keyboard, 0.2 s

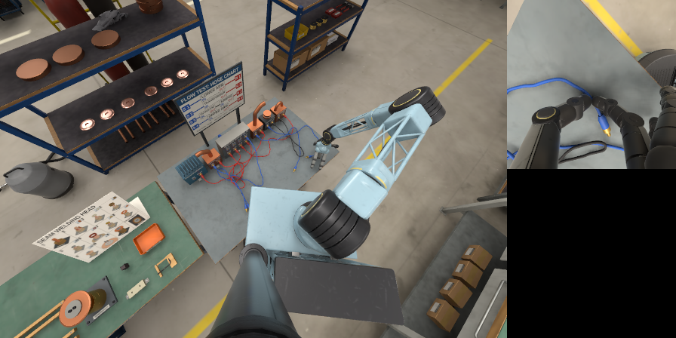R 484 1152 602, 0 100 1, -19 1 -98, 0, tips 0 -12 174, 30 118 163, 0 10 177, -30 117 163. Base. Head 5 68. Camera 1174, 0 92 38, 100 0 0

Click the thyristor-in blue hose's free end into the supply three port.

> r1 z9 thumb 0 -4 0 index 0 3 -2 middle 0 4 1 ring 0 2 -1
